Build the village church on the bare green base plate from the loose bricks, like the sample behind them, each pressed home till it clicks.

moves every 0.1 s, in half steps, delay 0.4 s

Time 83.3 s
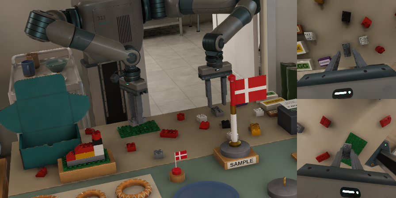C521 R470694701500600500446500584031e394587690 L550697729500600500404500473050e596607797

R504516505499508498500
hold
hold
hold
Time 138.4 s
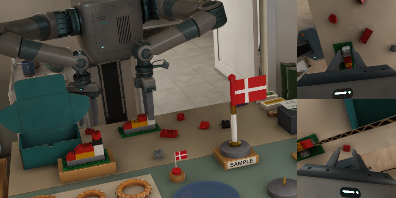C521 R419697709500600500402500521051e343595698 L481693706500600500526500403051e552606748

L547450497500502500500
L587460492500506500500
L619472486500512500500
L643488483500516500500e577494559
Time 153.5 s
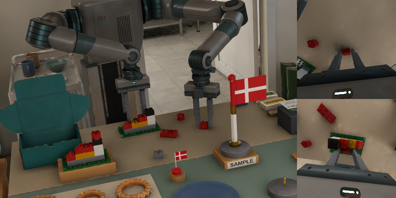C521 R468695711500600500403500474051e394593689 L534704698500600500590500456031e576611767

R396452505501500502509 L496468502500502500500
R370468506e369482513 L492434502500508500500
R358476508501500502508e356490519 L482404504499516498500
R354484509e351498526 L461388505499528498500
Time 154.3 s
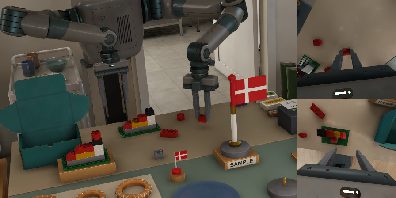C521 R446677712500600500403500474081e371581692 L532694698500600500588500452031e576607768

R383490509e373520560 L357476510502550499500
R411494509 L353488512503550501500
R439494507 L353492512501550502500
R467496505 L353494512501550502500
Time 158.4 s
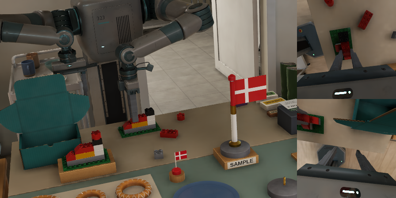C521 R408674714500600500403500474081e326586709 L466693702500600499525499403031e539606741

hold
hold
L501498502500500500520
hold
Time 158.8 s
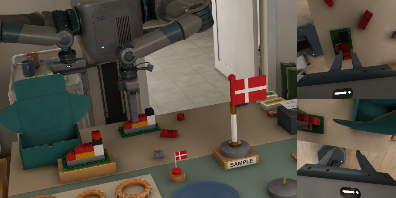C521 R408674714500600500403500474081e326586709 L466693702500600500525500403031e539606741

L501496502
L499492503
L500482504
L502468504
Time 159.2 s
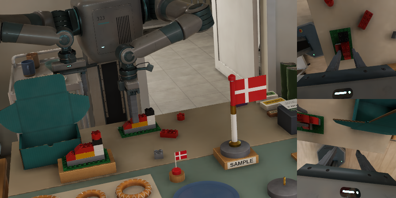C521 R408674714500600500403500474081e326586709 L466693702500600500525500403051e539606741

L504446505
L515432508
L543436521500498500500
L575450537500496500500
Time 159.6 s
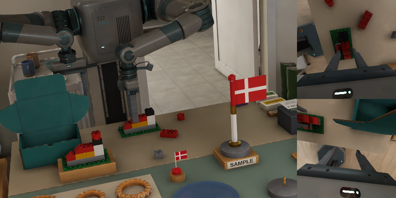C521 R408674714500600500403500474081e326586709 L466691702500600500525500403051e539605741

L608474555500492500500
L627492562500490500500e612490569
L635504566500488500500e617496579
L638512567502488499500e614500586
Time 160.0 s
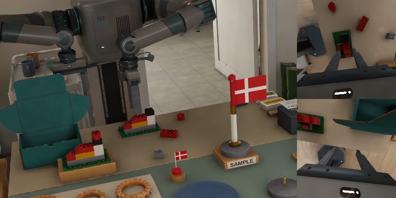C521 R408674714500600500403500474081e326586709 L469682703500600500525500403051e541600743

L636526568502488499500e609512590
L627540564502490499500
L608562555502490499500
L581576541500492500500
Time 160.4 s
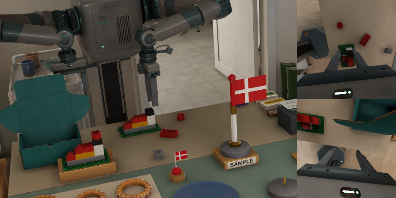C521 R408674714500600500403500474081e326586709 L486680711500600499530499404051e558597753

L550572527500494500500
L527558514
L510534506
hold
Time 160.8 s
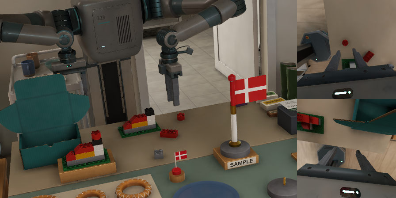C521 R408674714500600500403500474081e326586709 L508688721500600500536500407051e575600767

hold
hold
hold
hold
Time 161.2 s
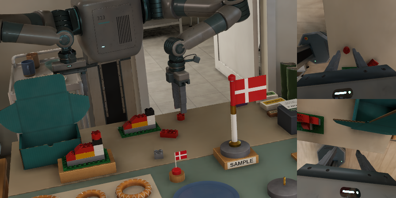C521 R408674714500600500403500474081e326586709 L512697724500600500538500407051e579606771

hold
hold
L498498501
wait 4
L501514502
L499528503
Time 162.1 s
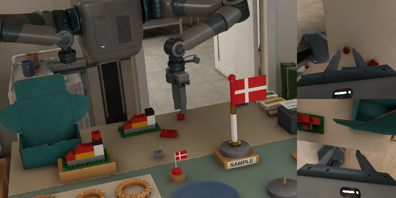C521 R408674714500600500403500474081e326586709 L512697723500600500538500407051e579607771

L499538503
L499538503
L501528502
L501516502500500500460
L499506503500500500460
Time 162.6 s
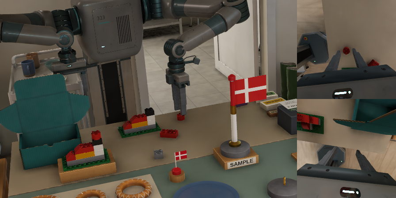C521 R408674714500600500403500474081e326586709 L512699723500600500538500407051e579608770

L498502501500500500461
hold
L498498501
L499486503e499488498
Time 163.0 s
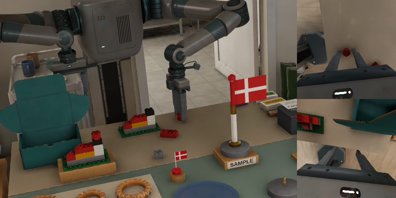C521 R408674714500600500403500474081e326586709 L512704723500600500538500407039e579611770

L501468502500502500500e497474499
L498434501500512500500
L493406499500524500500
L480388492500536500500
L465388481500544500500
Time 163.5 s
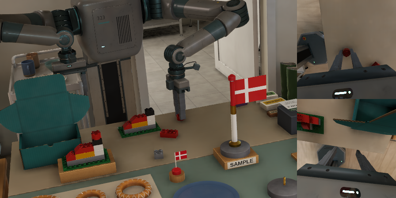C521 R408674714500600500403500474081e326586709 L512704723500600500538500407031e578611770

L441406468500550500500
L420428456500552500500
L404454448500552500500e418474426
L396472443500552500500
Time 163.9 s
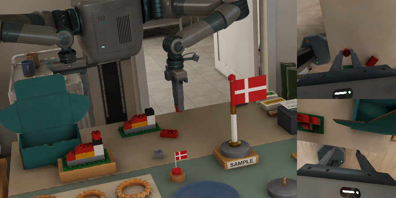C521 R408674714500600500403500474081e326586709 L511692723500600499529500404031e578603770

L396488443500548500500
L402500447500544500500
L426512460498532501500
L452518474498520501500
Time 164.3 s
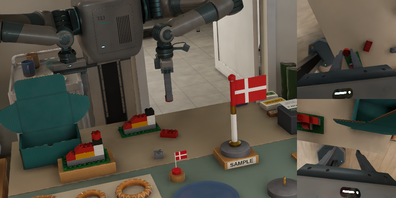C521 R408674714500600500403500474081e326586709 L500679717500600500501500400031e570596762

L477516489
L490512498
L498506501
hold
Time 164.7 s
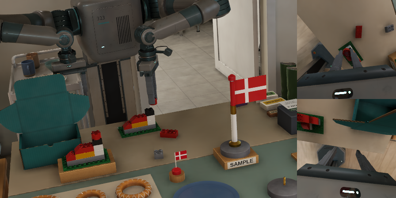C521 R408674714500600500403500474081e326586709 L484678708500600501477501403031e556596751

hold
hold
L501502502
L501504502500498500500
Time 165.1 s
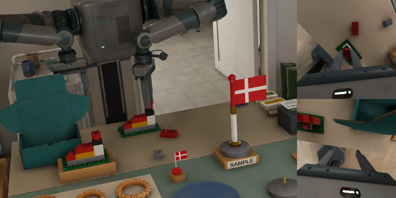C521 R408674714500600500403500474081e326586709 L481681706500600500473500404031e553598749

L501506502
L501508502
L501512502
L501518502
L502524504
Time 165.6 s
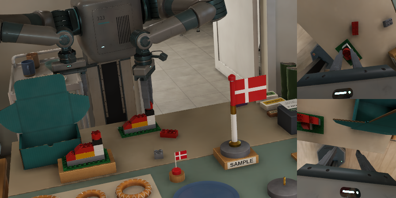C521 R408674714500600500403500474081e326586709 L481681706500600500473500404031e553598749

L502528504
L502524504
hold
L502514504
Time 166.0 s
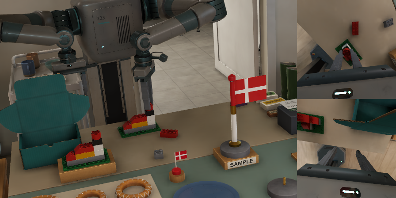C521 R408674714500600500403500474081e326586709 L481682706500600500474500403031e553599749

L502504504
L502502504
hold
hold
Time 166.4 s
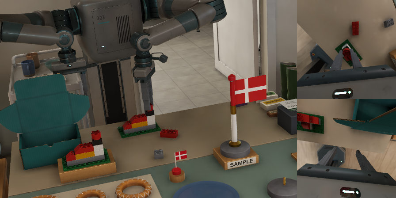C521 R408674714500600500403500474081e326586709 L481683706500600500474500403031e553600749

hold
hold
L502502504500500500520
L502500504
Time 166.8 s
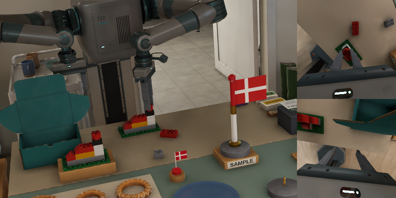C521 R408674714500600500403500474081e326586709 L481683706500600500474500403031e553600749

L501498502
L499492503
L499484503
L503472505500500500508
L519454511
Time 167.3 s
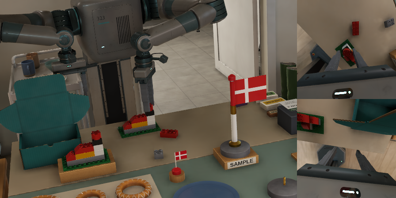C521 R408674714500600500403500474081e326586709 L481684706500600500474500403051e553600749

L543440520500500500513
L575442533e563462550
L604454546500500500509
L626466555
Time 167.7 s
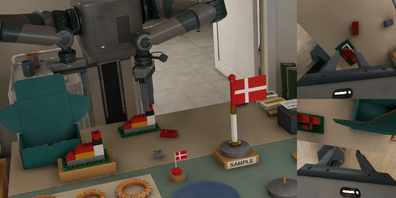C521 R408674714500600500403500474081e326586709 L481682706500600500474500403059e553599749

L634476558
L628480555
L612484549
L585488539e556496566
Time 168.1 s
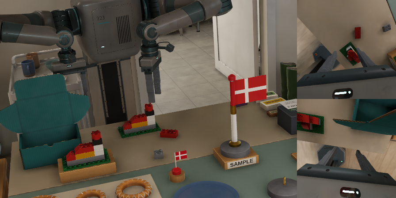C521 R408674714500600500403500474081e326586709 L490673710500600500474500403081e561593755

L560492529
L535494519
hold
L507498506
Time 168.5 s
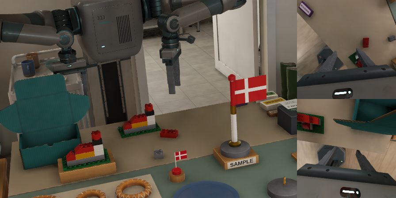C521 R408674714500600500403500474081e326586709 L510670718500600500474500403081e577592770

hold
hold
hold
hold
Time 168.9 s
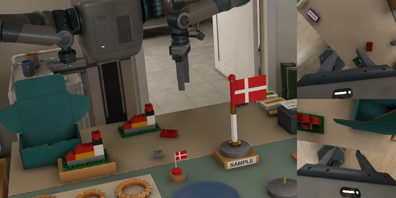C521 R408674714500600500403500474081e326586709 L518669721500600500474500403081e582592776

hold
hold
hold
hold
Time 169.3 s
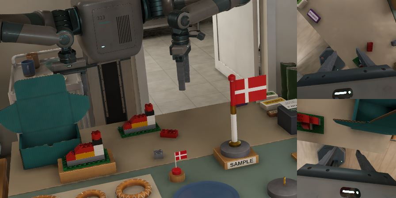C521 R408674714500600500403500474081e326586709 L518669721500600500474500403081e582592777

hold
hold
hold
hold
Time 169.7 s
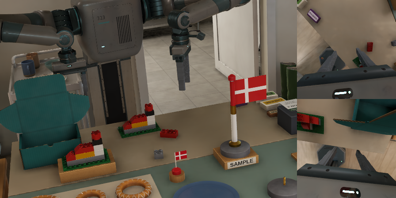C521 R408674714500600500403500474081e326586709 L518669721500600500474500403081e582592777

done
